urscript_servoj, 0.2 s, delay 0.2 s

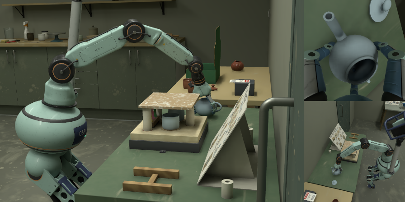R joints -23 49 69 13 37 -3, 594 322 805, 17 29 -94, 94 23 25, 98, tips 0 -58 147, 50 28 147, -49 27 147. Torso joints 213. Base. Camera 861 -1769 1362, -25 94 -24, 97 25 -3
servoj([-0.4045, 0.8563, 1.2029, 0.2305, 0.6514, -0.0492])
rq_move(79)
set_thumb([0.000, -0.058, 0.147])
set_index([0.050, 0.028, 0.147])
set_middle([-0.049, 0.027, 0.147])
set_torso([0.213])
set_base([0.000, 0.000, 0.0000])

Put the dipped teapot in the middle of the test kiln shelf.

servoj([-0.4083, 0.7946, 1.2041, 0.2119, 0.7106, -0.0229])
rq_move(105)
set_thumb([0.000, -0.037, 0.145])
set_index([0.018, 0.011, 0.141])
set_middle([-0.016, 0.009, 0.140])
